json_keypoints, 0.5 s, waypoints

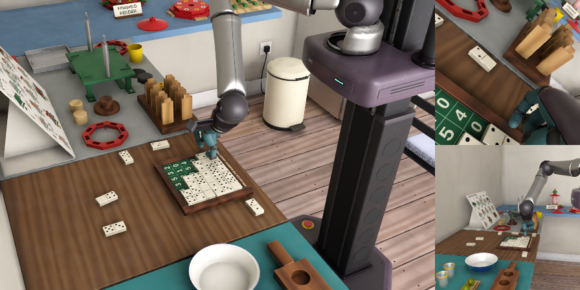R 414 -117 29, 0 0 -100, 4 -100 0, 18, tips 17 24 107, 17 69 107, 6 45 63, -10 42 56, -22 42 51. Base. Camera 910 896 869, -38 -72 -58, -89 45 3
{"arm": {"points": [414.3, -117.1, 148.7, 413.2, -98.4, 28.7, 414.6, -135.8, 28.7], "thumb": [16.8, 24.2, 106.6], "index": [17.0, 68.8, 107.5], "middle": [6.3, 44.7, 62.9], "ring": [-9.9, 41.8, 56.2], "little": [-22.4, 41.8, 50.8]}, "base": [0.0, 0.0, 0.000]}

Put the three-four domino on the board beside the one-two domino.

{"arm": {"points": [392.8, -176.1, 157.2, 378.9, -164.0, 37.3, 406.7, -187.2, 37.2], "thumb": [16.8, 25.1, 106.6], "index": [16.5, 69.1, 107.3], "middle": [6.3, 43.2, 73.8], "ring": [-9.8, 40.0, 64.1], "little": [-21.7, 39.7, 56.7]}, "base": [0.3, -0.1, 0.000]}
